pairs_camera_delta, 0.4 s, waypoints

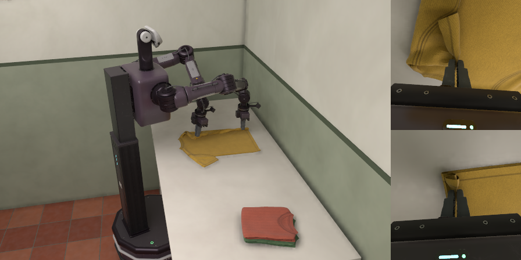R 289 -15 2158, 2 87 49, 13 49 -86, 4. L 12 24 2056, -13 87 47, 51 46 -72, 4. Base. Camera 1087, -2 -87 -49

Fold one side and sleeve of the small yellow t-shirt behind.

R: position x=+1 y=+5 z=-4 rotation rx=-0.2 ry=-0.6 rz=-0.3 grip=-4 | L: position x=+2 y=+26 z=-13 rotation rx=+1.0 ry=-2.0 rz=-6.4 grip=+2 | base forward=+0 left=+0 turn_left=+0.0
